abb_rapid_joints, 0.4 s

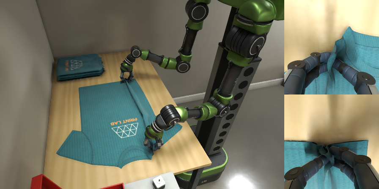R joints 16 -1 113 14 -75 159, 503 -314 840, 0 0 -100, -99 -11 0, 0, tips 0 -10 145, 12 4 146, -12 4 146. L joints 13 -1 113 13 -74 161, 505 297 840, 0 0 -100, 99 -11 0, 0, tips 0 7 145, 12 -10 147, -12 -10 145. Torso joints 602. Base. Camera 742 881 1716, -22 -74 -64, -96 28 1
T_ROB_R: MoveAbsJ [15.8,-0.6,113.1,14.3,-74.9,158.9], vmax, fine, tool0;
T_ROB_R: g_MoveTo 0.0;
T_ROB_R: Set_thumb [0.0,-10.3,144.8];
T_ROB_R: Set_index [11.5,4.0,146.4];
T_ROB_R: Set_middle [-11.5,3.8,145.8];
T_ROB_L: MoveAbsJ [13.3,-0.8,113.2,12.8,-74.3,161.4], vmax, fine, tool0;
T_ROB_L: g_MoveTo 0.0;
T_ROB_L: Set_thumb [0.0,6.9,145.4];
T_ROB_L: Set_index [11.5,-9.9,146.8];
T_ROB_L: Set_middle [-11.5,-10.2,145.5];
Set_torso [601.5];
Set_base [0.0,0.0,0.0];

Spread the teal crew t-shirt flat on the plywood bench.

T_ROB_R: MoveAbsJ [14.9,4.4,112.4,13.4,-78.9,160.8], vmax, fine, tool0;
T_ROB_R: Set_thumb [0.0,21.9,124.3];
T_ROB_R: Set_index [11.5,-22.9,130.3];
T_ROB_R: Set_middle [-11.5,-20.2,131.7];
T_ROB_L: MoveAbsJ [12.5,4.3,112.6,11.8,-78.4,163.5], vmax, fine, tool0;
T_ROB_L: Set_thumb [0.0,-25.4,122.9];
T_ROB_L: Set_index [11.5,18.2,132.0];
T_ROB_L: Set_middle [-11.5,12.7,133.5];
